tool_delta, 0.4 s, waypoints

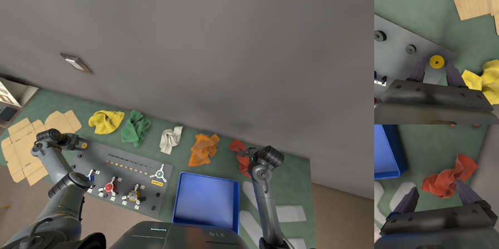R 339 725 62, 0 100 0, 7 0 100, 94. L -697 821 172, 0 100 0, 2 0 100, 50. Base. Camera 869, 0 93 36, 100 0 0

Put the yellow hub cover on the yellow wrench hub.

R500500500 L500500510500500500500 B500500500
